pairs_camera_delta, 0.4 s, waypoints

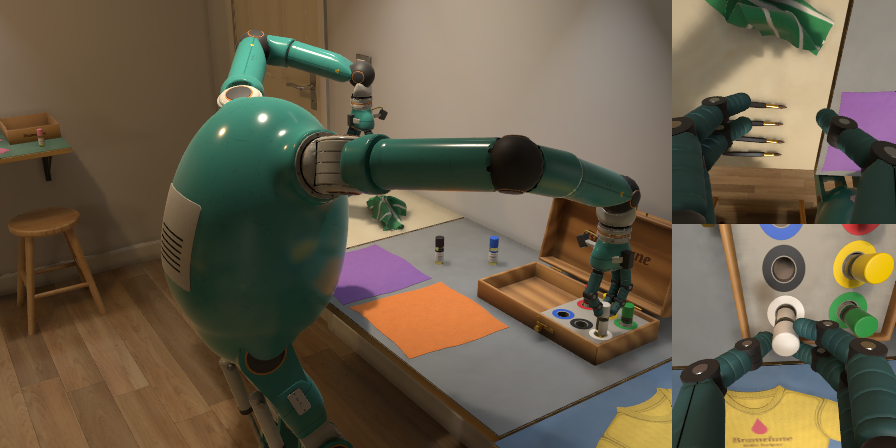R 525 162 1424, 3 92 38, 86 -22 46, 14, tips 0 -16 145, 12 16 146, -12 13 147. L 72 -179 2022, 2 92 38, 51 32 -80, 56, tips 0 37 145, 12 -36 146, -12 -36 146. Base. Camera 796, -2 -93 -37

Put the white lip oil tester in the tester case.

R: position x=+1 y=+22 z=+9 rotation rx=-0.2 ry=+0.0 rz=-0.2 grip=-14 thumb thumb_x=+0 thumb_y=+7 thumb_z=-3 index index_x=+0 index_y=-7 index_z=-3 middle middle_x=+0 middle_y=-4 middle_z=-1 | L: position x=+0 y=+1 z=+0 rotation rx=-0.4 ry=+0.1 rz=-0.2 grip=-1 thumb thumb_x=+0 thumb_y=-1 thumb_z=+0 index index_x=+0 index_y=+0 index_z=+0 middle middle_x=+0 middle_y=+0 middle_z=+0 | base forward=+0 left=+0 turn_left=+0.0
